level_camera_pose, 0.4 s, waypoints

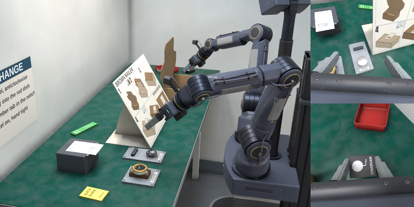R 196 702 2199, -55 75 38, 60 4 80, 58. L 13 596 1270, -58 71 40, 57 0 82, 110. Base. Camera 766, 0 39 92, 100 0 0
R549676800445575538560504580058 L503649567442571540557500582110 B500500500

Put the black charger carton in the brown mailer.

R548676802445575537559503581053 B502514494
